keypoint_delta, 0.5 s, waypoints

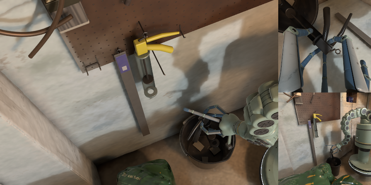R 119 1329 565, -59 62 52, -34 -77 53, 146, tips 0 -73 192, 24 -8 190, 84 116 167, -13 18 188, -18 -6 189. Camera 1821, -12 87 47, 99 14 0

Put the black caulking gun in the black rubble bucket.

R487570512541504465514576481t500500500i482505493m500500500r505495498l510502496
